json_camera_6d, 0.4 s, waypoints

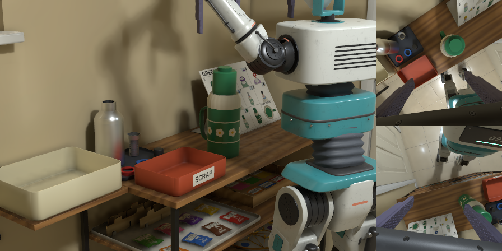R 421 -397 2151, 0 96 27, -88 12 -45, 128. L 100 -328 2051, 0 96 27, 88 -13 45, 128. Base. Camera 725, 0 -96 -27
{"right": {"position": [0.421, -0.397, 2.151], "rotation": [0.467, 0.242, -0.850, -0.884, 0.123, -0.451], "gripper": 0.128}, "left": {"position": [0.100, -0.328, 2.051], "rotation": [-0.468, -0.240, 0.851, 0.884, -0.125, 0.451], "gripper": 0.128}, "base": [0.000, 0.000, 0.000]}

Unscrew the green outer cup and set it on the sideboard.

{"right": {"position": [0.421, -0.398, 2.150], "rotation": [0.468, 0.243, -0.850, -0.884, 0.124, -0.451], "gripper": 0.128}, "left": {"position": [0.100, -0.328, 2.050], "rotation": [-0.468, -0.241, 0.850, 0.884, -0.126, 0.450], "gripper": 0.128}, "base": [0.000, 0.000, -0.083]}
